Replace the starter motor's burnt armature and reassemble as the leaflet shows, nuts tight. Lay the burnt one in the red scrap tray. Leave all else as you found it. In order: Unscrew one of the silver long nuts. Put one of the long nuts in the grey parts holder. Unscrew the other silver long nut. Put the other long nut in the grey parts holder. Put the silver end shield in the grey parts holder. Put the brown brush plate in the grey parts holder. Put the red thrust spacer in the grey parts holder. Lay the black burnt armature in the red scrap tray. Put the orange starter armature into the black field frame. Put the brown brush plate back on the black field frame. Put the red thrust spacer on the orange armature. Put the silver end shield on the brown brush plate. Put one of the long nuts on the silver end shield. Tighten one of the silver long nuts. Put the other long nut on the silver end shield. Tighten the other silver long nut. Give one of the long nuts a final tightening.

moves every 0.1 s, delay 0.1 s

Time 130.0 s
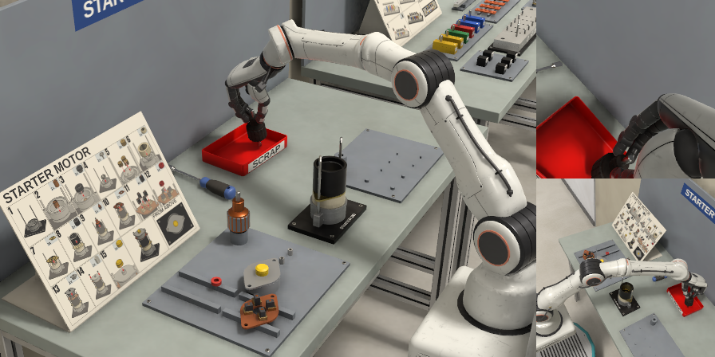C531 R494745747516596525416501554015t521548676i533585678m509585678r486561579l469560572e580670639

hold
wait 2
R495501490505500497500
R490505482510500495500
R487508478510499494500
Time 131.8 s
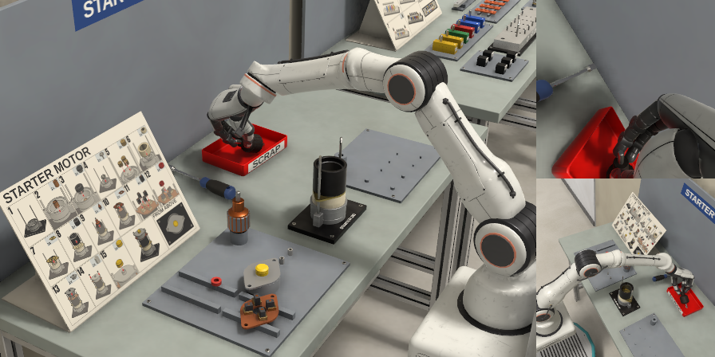C531 R486756734526588541416500554019t521546676i533585678m509587677r486561579l469560572e575667629

Rt500494500i500507500m500505500r500499502l500499502
Rt500492500i500509499m500507500
Ri500509499r500497509l501497507
Ri500505500m500503501r500498506l502496506
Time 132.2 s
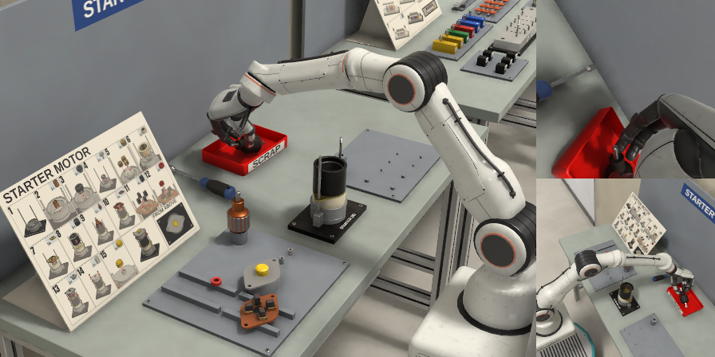C531 R486756734526588541416500554030t521541676i533593678m509592677r486560581l468559573e575667629

Ri500500501r500496506l501498508
Rr500499507l501499505
Ri500497500l500501504
Rl501500503
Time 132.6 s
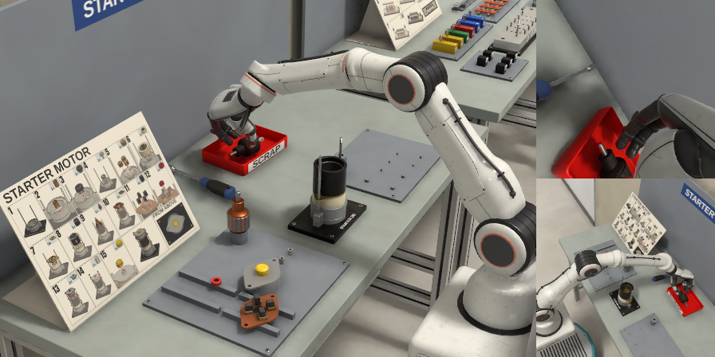C531 R486756734526588541416500554036t521538676i533596678m509595678r486556591l470555583e575667630

hold
R501497499
R501488499
R501476499
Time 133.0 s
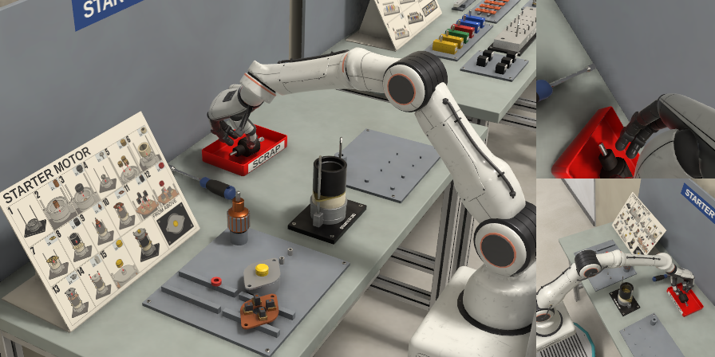C531 R486756734526588541416500554036t521538676i533595678m509595678r486557593l470555585e575667629

R501463496498500501500
R502457491495500502500
R503456480493500504500
R504462468491500505500
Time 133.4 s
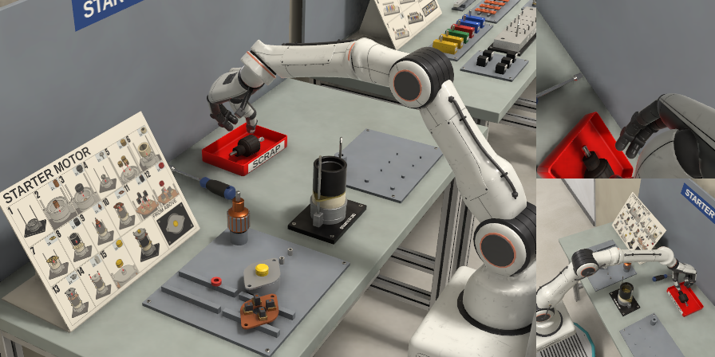C531 R486739731523590537416500554036t521538676i533595678m509595678r486557594l470555585e580662626

R504468460490499506500
R504474456489499506500
R505479454488500506500
R505484452488500507500
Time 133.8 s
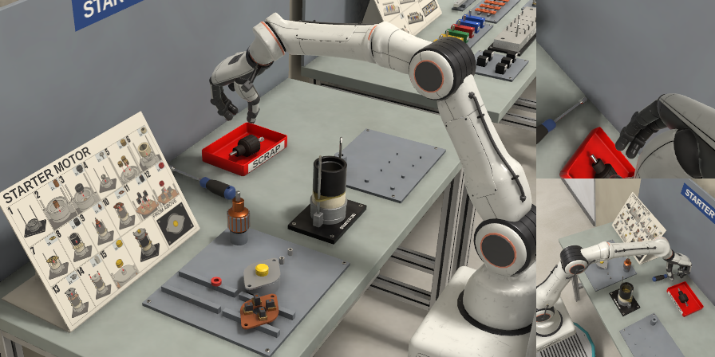C531 R487727712514596524415499552036t521538676i533595678m509595678r486557594l470555585e589654617

R505489451488499506500
R505492450488499506500
R505496450490500505500
R505499449491500504500
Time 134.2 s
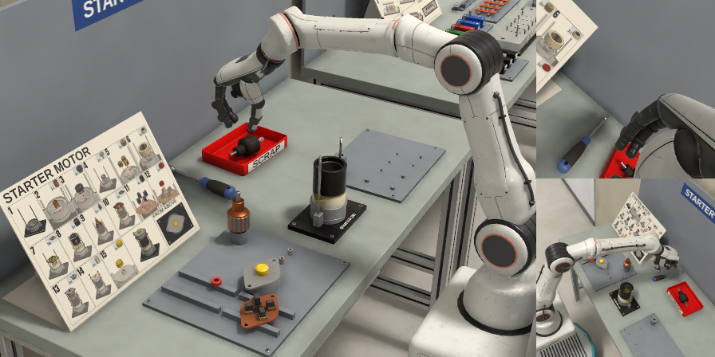C531 R488722690504600509414499552036t521538676i533595678m509595678r486557594l470555585e599648607

R504500448493500503500
R503502448495500502500
R504505448
R504507448
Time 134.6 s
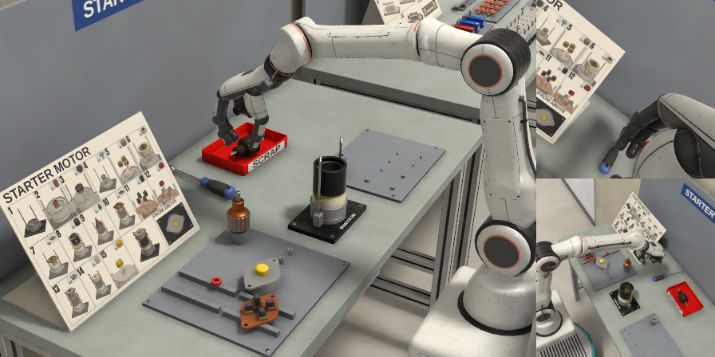C531 R489723667499600501414499552036t521538676i533595678m509595678r486557594l470555585e608644598

R503508451
R503509454
R503509463
R502507475
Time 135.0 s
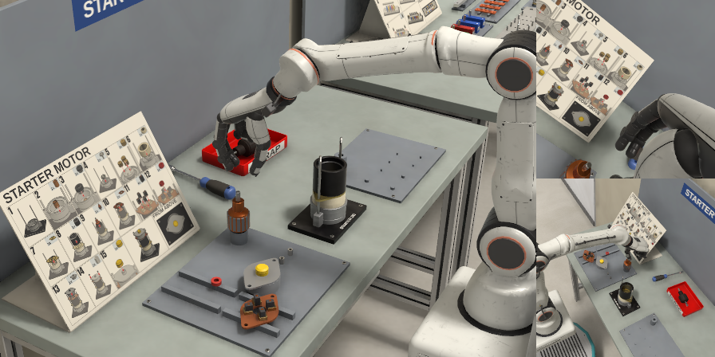C531 R490727646500600501415499552036t521538676i533595678m509595678r486557594l470555585e615643592

R501504488
hold
hold
hold
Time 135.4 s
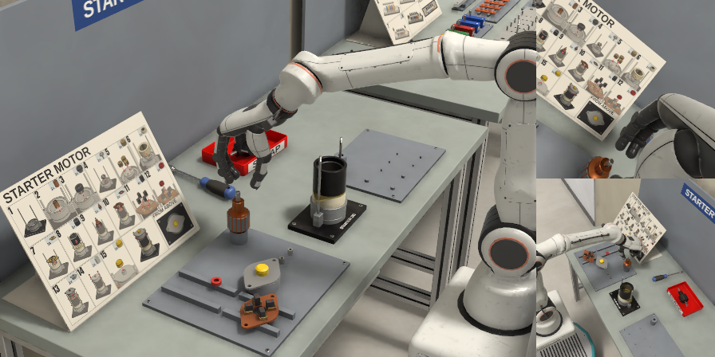C531 R490729641500600501415500552036t521538676i533595678m509595678r486557594l470555585e615643592

R501499500
R501500500t500501500i500498500m500499500
R497507499t501504499m500497499l500500499
R494516499t500501500m500499500l501500500
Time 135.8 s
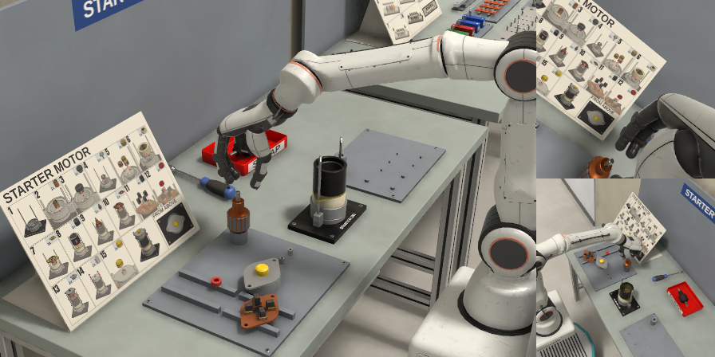C531 R490730641500600500414500552034t521539676i533594678m509594678r486557594l470555585e614643592

R494523499t501505499i500498499m500497499r500500499l500500499
R496525499t500499501i501500500m500501500r500500501l500500501
R498522499i500501500
R500518500r500500501
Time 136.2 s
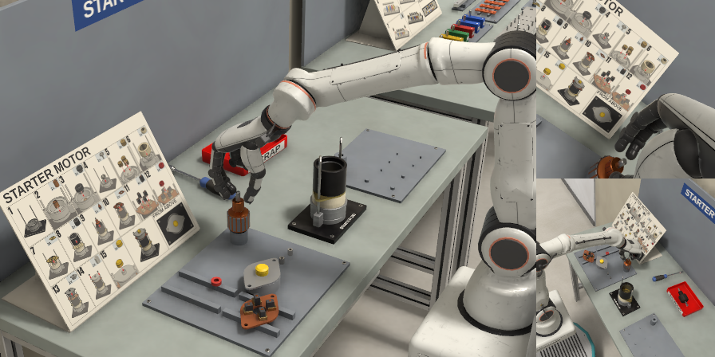C531 R487740641500600500414500552032t521540676i534593678m509593678r486557594l470555585e610643594

R501510500
hold
hold
Rt500504500i500498500m500498500
Rt500506500i500496500m500496500
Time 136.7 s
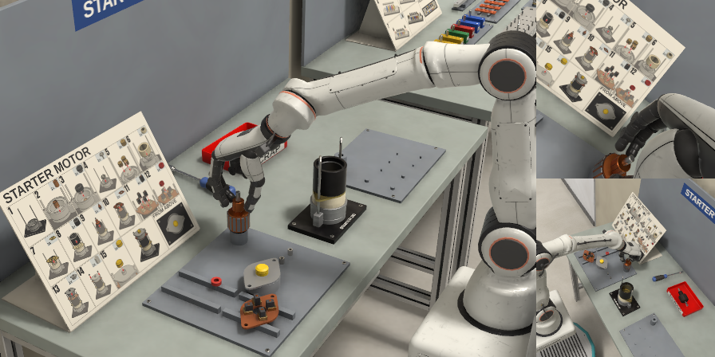C531 R487743641500600500414500552033t521539677i533594678m509594678r486557594l470555585e609644594

Rt500506500m500496500
Rt500505500i500496500m500496500
Rt500501500i500496500m500496500
Rt500500499i500496500m500496500
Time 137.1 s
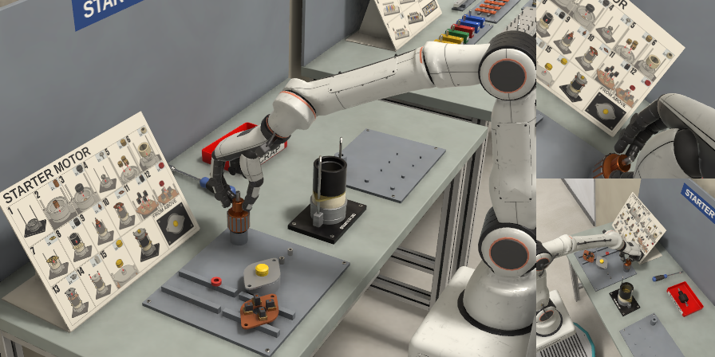C531 R487743641500600500414500552023t521545677i533589678m509589678r486557594l470555585e609644594

R501500500i500496500m500496500
Ri500496500m501500500
Rt500499500i500496500m500501500
Ri501500500m500499500
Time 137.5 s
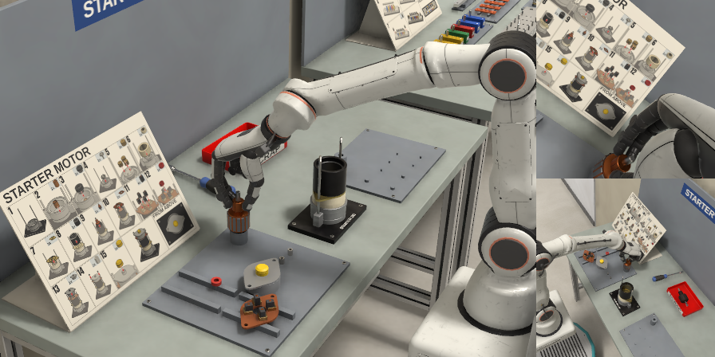C531 R487743641500600500414500552020t521544676i534585678m509587678r486557594l470555585e609644594

Rt501510498i499496498m499494498r500501498l501500498
Rt502519495i498492497m499490496r500500496l501500496
Rt502517495r500500496
Rt502518494i499491497m500490496r500500496l501501496
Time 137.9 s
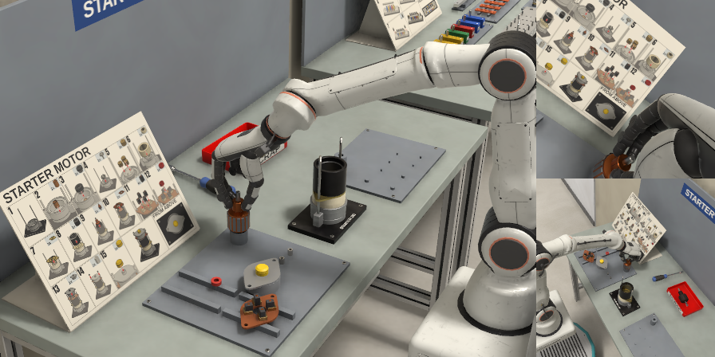C531 R487743641500600500414500552016t521547676i533584678m508585677r486557591l470556582e609644594

Rr500500496l501501496
Ri498490497r500500496
Rt501518495i498491497r500501496l500501497
R501497500r499501496l500501497
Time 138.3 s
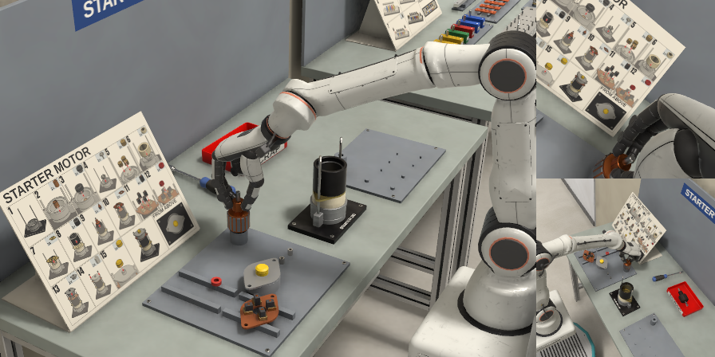C531 R487743641500600500414500552016t522547676i534583678m509585677r486557586l470557578e609644594

R501487500
R501474500r499501496l500501497
R501458500t502521493i498490496m499488495l500501497
R501447501t502524492i498488496m499487494
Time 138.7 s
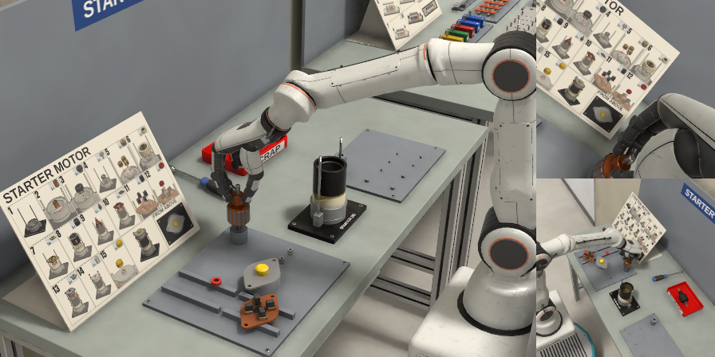C531 R487734641500600500415500552016t521547676i534583677m509585678r486558582l469558574e612643593

R503443502t502527490i497487495m499486493r500502498l500501498
R506442503m500486494
R512444505t503527490i497487495m500485493r500502499
R518446508r500502499
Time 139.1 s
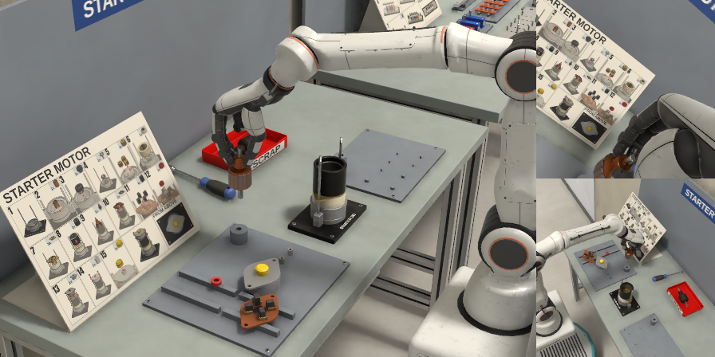C531 R490710642500600500414499552015t521547676i533583677m509585678r486560580l469559572e617643591

R526452513
R533458516
R541468520
R547479522
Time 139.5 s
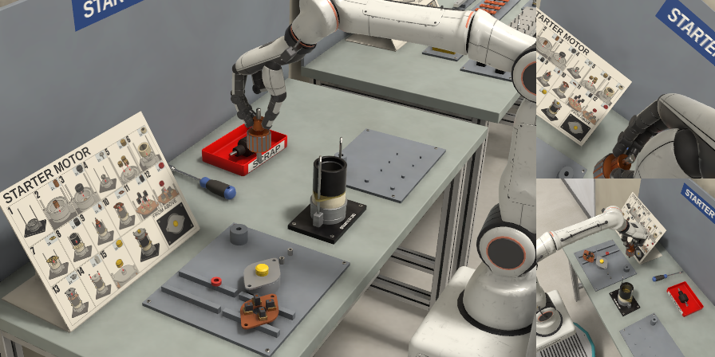C531 R503693648499600500414499552015t521547676i534583677m509585678r486561579l469559572e625643587

R550489523
R551495524
R550499524
R548502524
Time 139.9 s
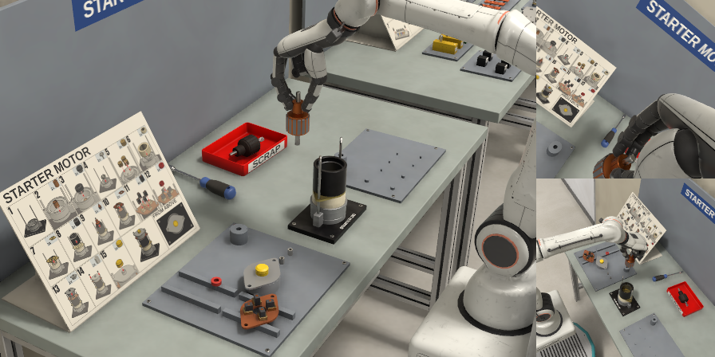C531 R525691659499600500414499551015t521547676i534583677m509585678r486561579l469559572e633644579

R541514520
R532526515500500498500
R518529508
R506524503
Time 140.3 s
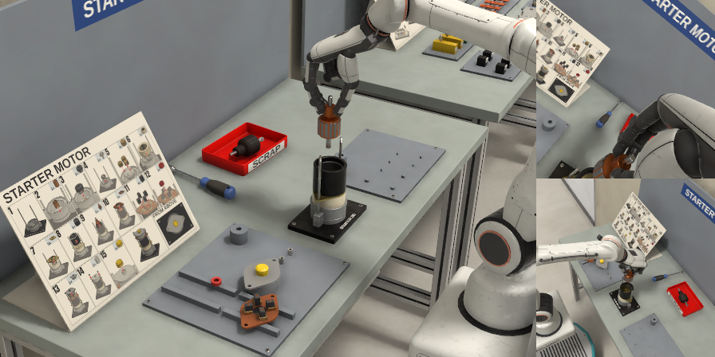C531 R538701665499600500414499551015t521547676i534583677m509585678r486561579l469559572e635645573

R501513500
hold
hold
hold
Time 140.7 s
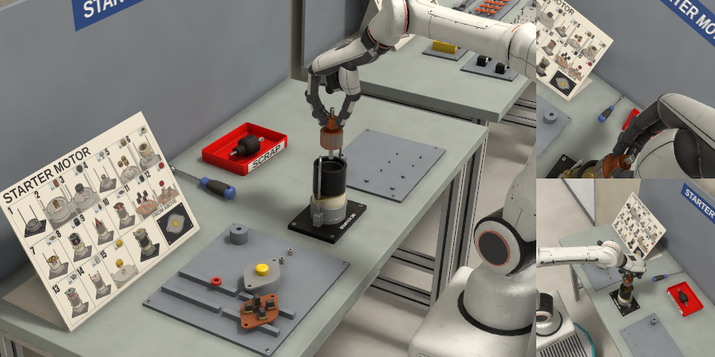C531 R538705665500600500414500551015t521547676i534583677m509585678r486561579l469559572e635645573

hold
hold
R501498501
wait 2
R500498500
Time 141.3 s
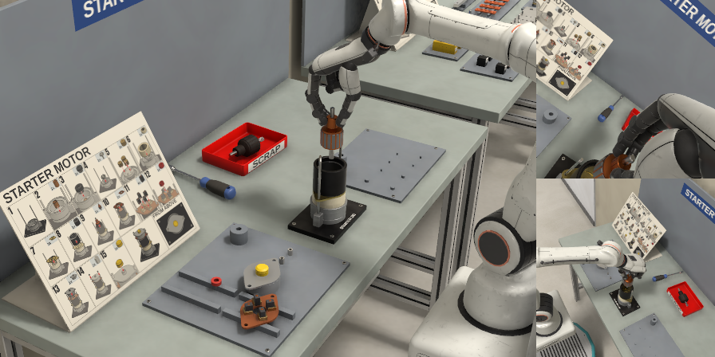C531 R538705665500600500414500551015t521547676i534583677m509585678r486561579l469559572e635645573

hold
hold
R500506499501500500500
R500515498502500501500
R500521498
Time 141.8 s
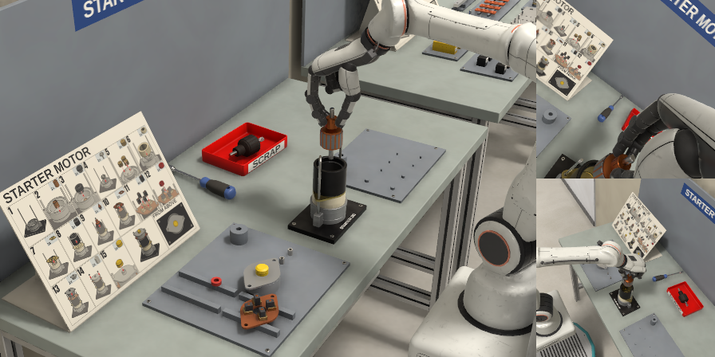C531 R538706665500600501414500551015t521547676i534583677m509585678r486561579l469559572e635645573

R501521500
R501520500
R501516500
R501508500
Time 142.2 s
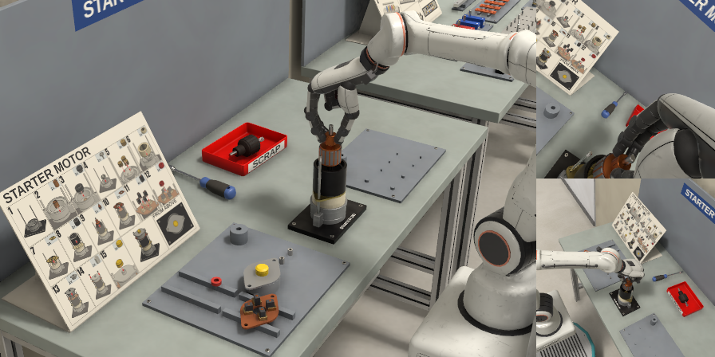C531 R538718665500600502414499551015t521547676i534583677m509585678r486561579l469559572e635645573

hold
hold
hold
hold
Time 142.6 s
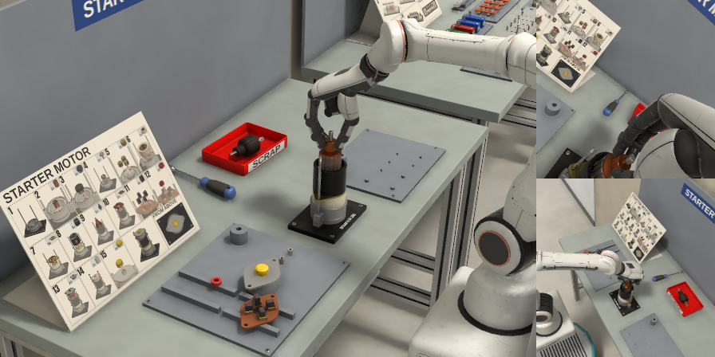C531 R538719665499600502414499551015t521547676i534583677m509585678r486561579l469559572e635645573

R500500500
R500502500
R501504500
R501503500
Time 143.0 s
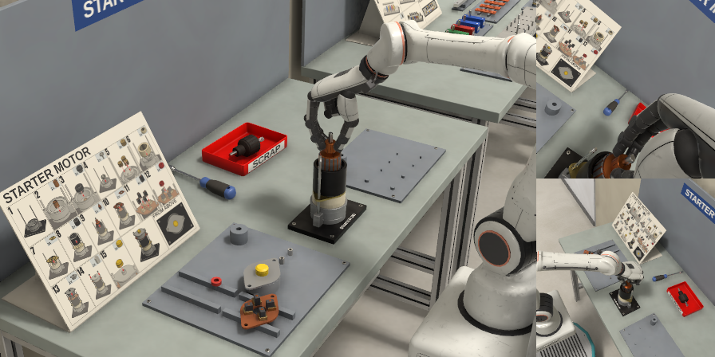C531 R538721665499600502414499551015t521547676i534583677m509585678r486561579l469559572e635645573

R501503500i498487496m499484493
R500503500
R500503499
R501503499
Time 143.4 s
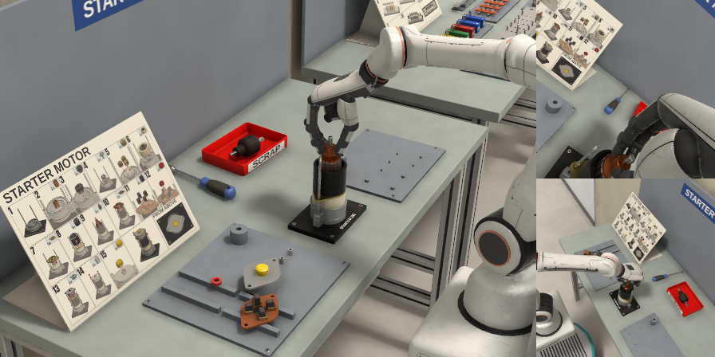C531 R538723665499600502414499551015t521547676i535582678m509585678r486561579l469559572e635645573

R501503500
R501503501
R501503500
R501503499
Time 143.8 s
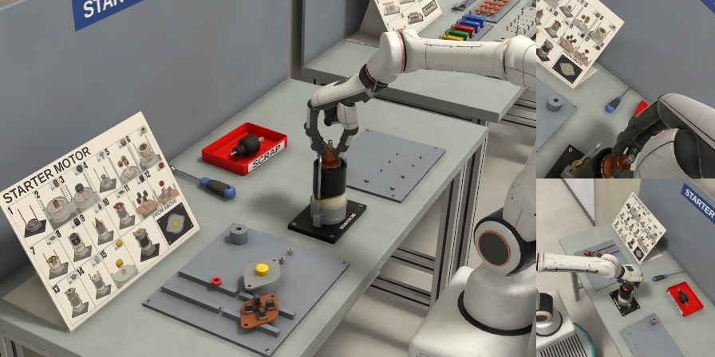C531 R538726665499600502414499551015t521547676i535582678m509585678r486561579l469559572e635645573

R500503499
R500503500
R500503501
R501503500
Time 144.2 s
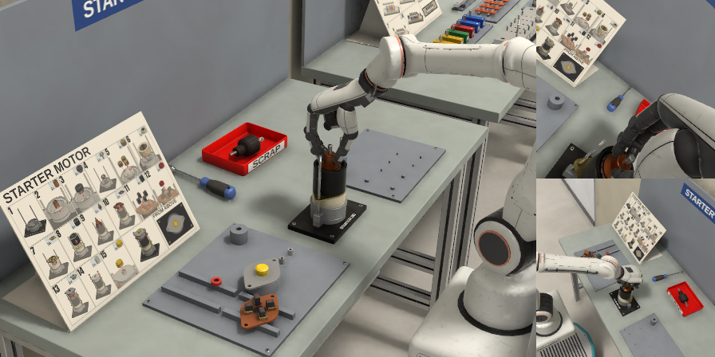C531 R538728665499600502414499551015t521547676i535582678m509585678r486561579l469559572e634645574

R501503500
R501503500
hold
R500497500
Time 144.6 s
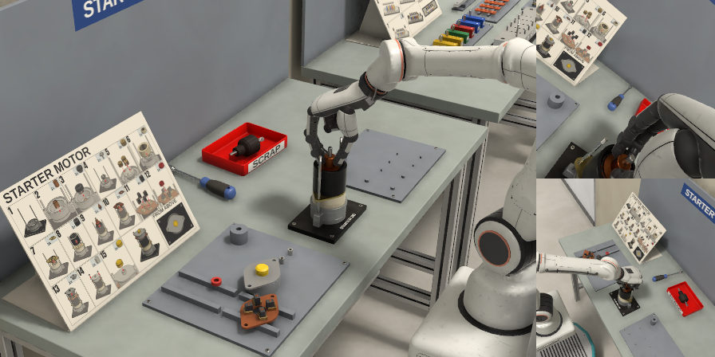C531 R538729665499600502414498551015t521547676i534582678m509585678r486561579l469559572e634645574

R500497500
hold
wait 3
R501499500t502519494i498492497m499488495
Rt501506499i499498500m500496499
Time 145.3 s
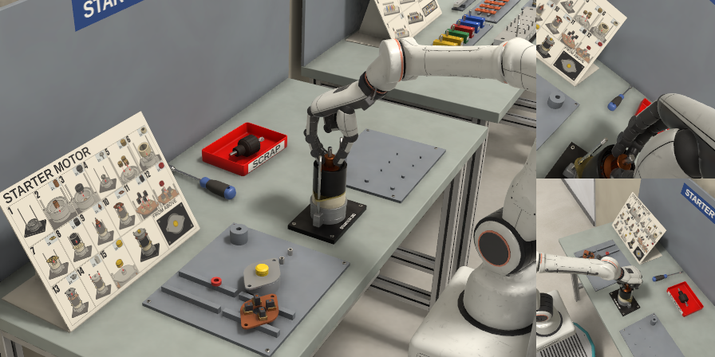C531 R538729665499600502414498551015t521547676i535582678m509585678r486561579l469559572e634645574

Rt500499500i500501500m500501500
Rt500499500i500501500m500501500
Rt500499499i500502499m500502499
R500499499t500499500i500503500m500502500
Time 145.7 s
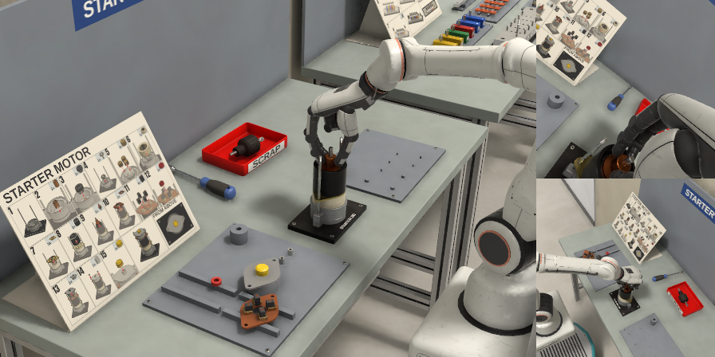C531 R538729665499600502414498551019t521544676i535584678m509587679r486561579l469559572e634645574

Rt500497500i500504500m500504500
R500498500t500497500m500504500
R501489500t500499500i500503500r500499502l500499502
R501477500t500499500i500504500
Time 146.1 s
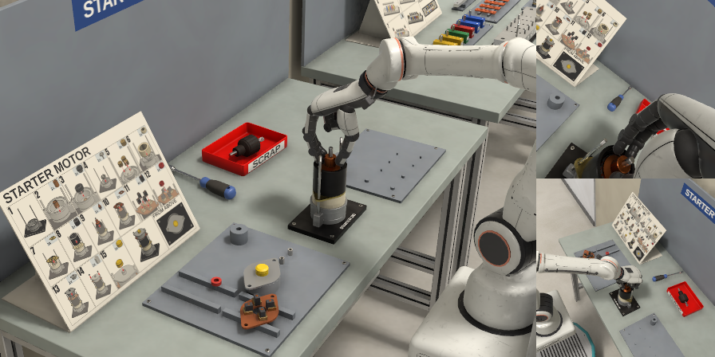C531 R538727665499600502414498551027t521542676i535588678m509592678r486561580l469559572e635645573

R500463500t500494500i499510500m500506500r500497508l501497507
R499457499t500488500i499514500m500512500r500498505l501498504
R496469489t501483500i499517500m500516500r500496506l501498508
R492486478t501482500i500517500m500517500r500499507
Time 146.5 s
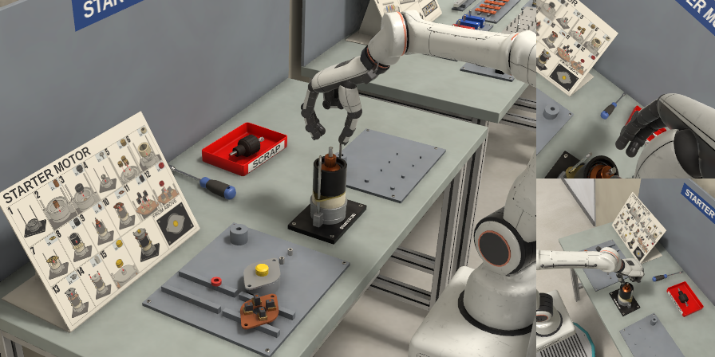C531 R537712663499600502414498552051t521531676i534603678m509603678r486558587l469556579e637646572

R489495473t500482500i500517500m500517500l501499505
R488495472t500487500i500513500m500513500r500501505
R485497464l501500502
R482498454
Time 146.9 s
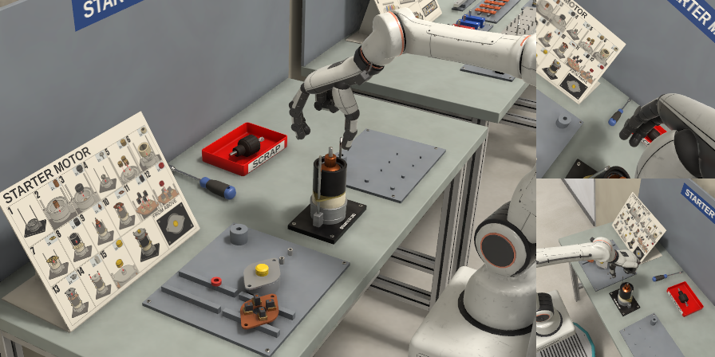C531 R532710650500600502414498552086t521513676i534620678m509620678r486557593l470555584e644647571

R480500451499500500500l500500501
R480500451
R480500450
R480499450
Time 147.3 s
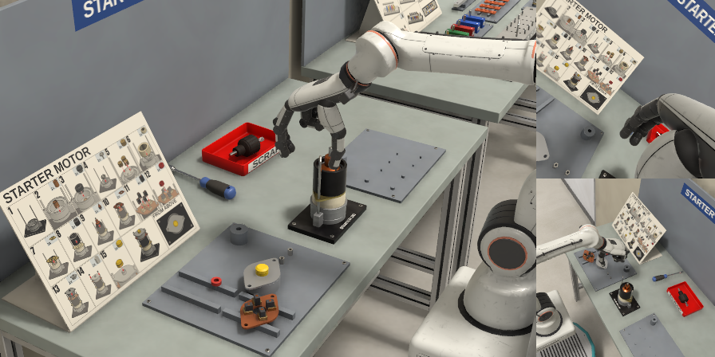C531 R523710628500600503415499552088t521512676i534621678m509621678r486557594l470555585e651648579

R480500450
R480502450498499500500
R480504451
R480507451
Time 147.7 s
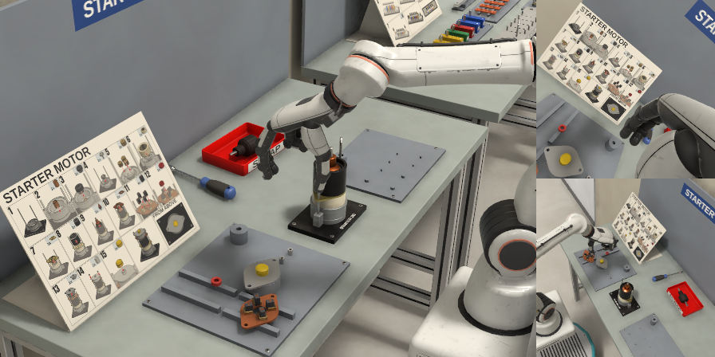C531 R514711606500600503415499552088t521512676i534621678m509621678r486557594l470555585e648647588

R481514453
R483521456
R485529461
R487537466
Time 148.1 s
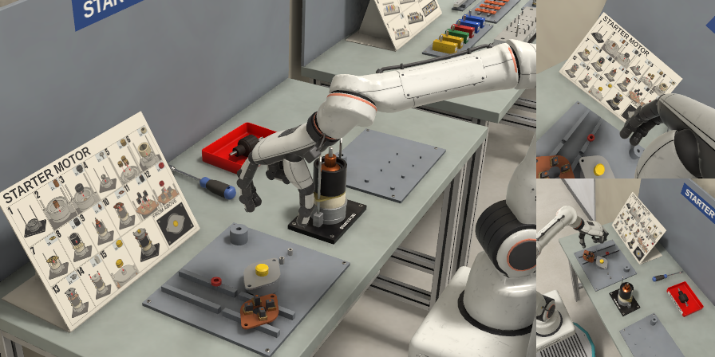C531 R506720586500600503415499552088t521512676i534621678m509621678r486557594l470555585e637644592

R490544475497500500500
R493548483
R496550490
R499548495
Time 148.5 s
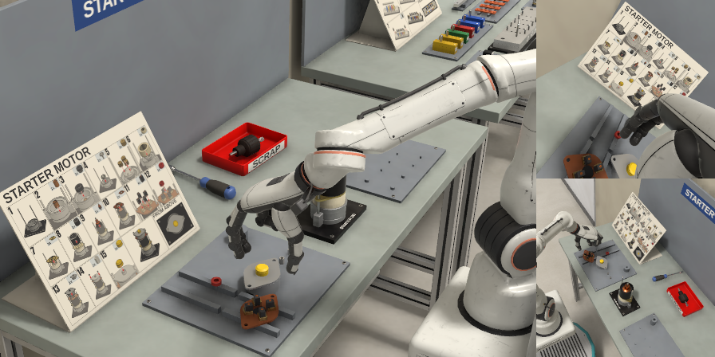C531 R502740577501600501415500552088t521512676i534621678m509621678r486557594l470555585e627643591

R501538499
R502527502
R501514503
R501504502
